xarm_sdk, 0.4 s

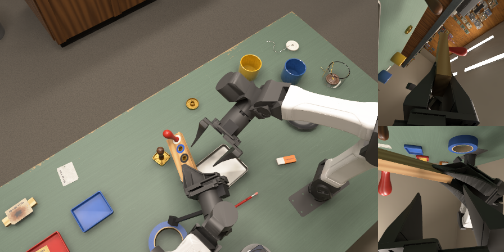R 296 -19 175, -18 88 -44, -92 -30 -24, 75. L 298 39 133, 95 -31 -6, 21 48 85, 18. Camera 50 205 982, 37 -25 -89, -53 -85 2
right.set_servo_cartesian([296.3, -18.6, 175.3, -151.5, 60.3, -46.6])
right.set_gripper_position(850)
left.set_servo_cartesian([297.6, 38.6, 132.7, 94.3, 31.2, 74.2])
left.set_gripper_position(199)

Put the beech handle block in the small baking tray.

right.set_servo_cartesian([242.0, -23.4, 139.6, -146.4, 52.2, -29.4])
left.set_servo_cartesian([262.2, 38.8, 116.7, 100.2, 11.9, 63.2])
left.set_gripper_position(85)
